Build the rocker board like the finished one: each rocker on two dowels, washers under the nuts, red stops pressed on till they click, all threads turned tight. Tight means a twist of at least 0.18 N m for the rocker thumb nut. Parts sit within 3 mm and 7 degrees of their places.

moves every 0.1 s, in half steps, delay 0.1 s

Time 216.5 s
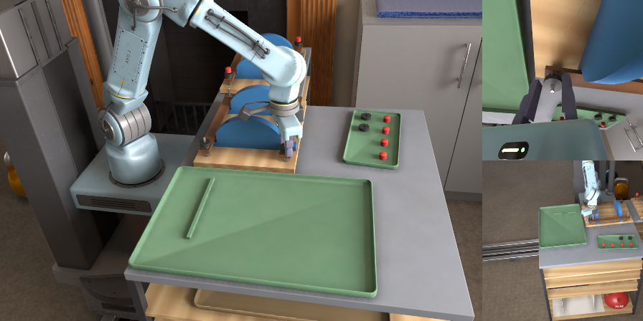C535 R517652475500600500470500595034e448561488

R489500490500396498500e482502471
R490500488500394500500
R492500487500394500500
R496500487500394500500
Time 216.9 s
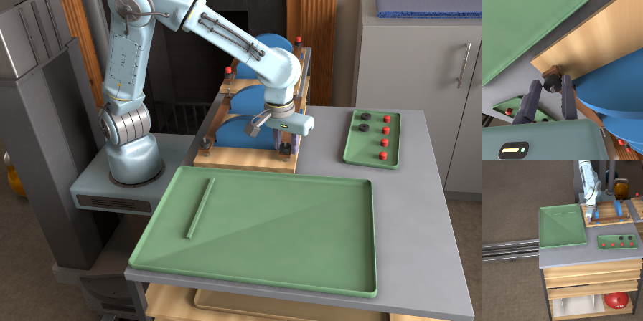C535 R514652472501600500410501544034e444561483

R498500486500394500500
R502502486500394500500
R504502486500396500500
R506500487500396500500
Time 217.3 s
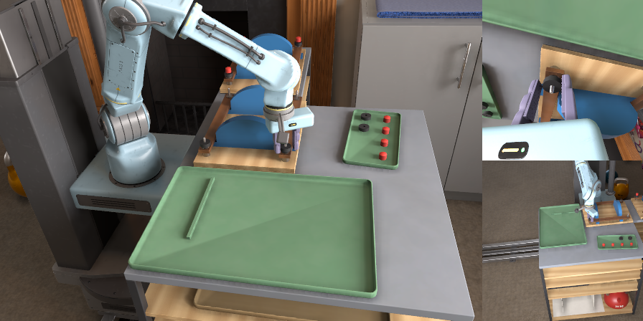C535 R514652470500600500406500466034e442563476

R507498491500418500466
R506500499500462500500
R503500505
R500500502500500500500
